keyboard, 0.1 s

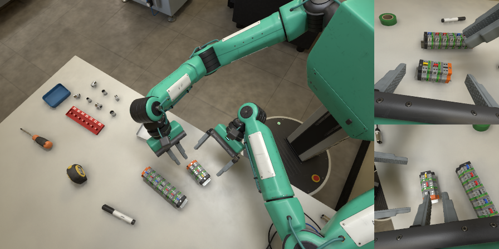R -80 648 171, 36 82 -45, -78 0 -63, 20. L 13 687 175, -67 52 -52, -61 0 79, 110. Camera 777, -8 91 41, 100 9 0

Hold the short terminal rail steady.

R> d1 f1 s1 L> d1 f2
